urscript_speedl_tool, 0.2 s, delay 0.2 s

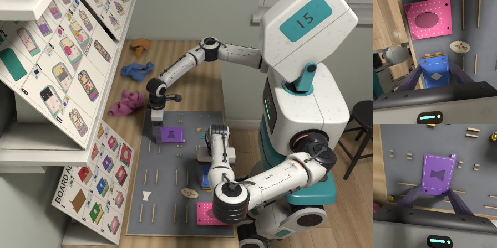R -111 1035 970, 0 100 1, -1 1 -100, 88. L 111 1024 716, 0 100 0, -100 0 1, 88. Base. Camera 1863, 0 71 70, 100 -1 0

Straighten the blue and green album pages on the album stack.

speedl(in_tool([0.000, 0.000, 0.000, 0.00, 0.00, 0.00]), a=5) # right
rq_move(103) # right
speedl(in_tool([0.000, 0.001, -0.033, 0.00, 0.00, 0.00]), a=5) # left
rq_move(103) # left
set_base([0.000, 0.000, 0.00])
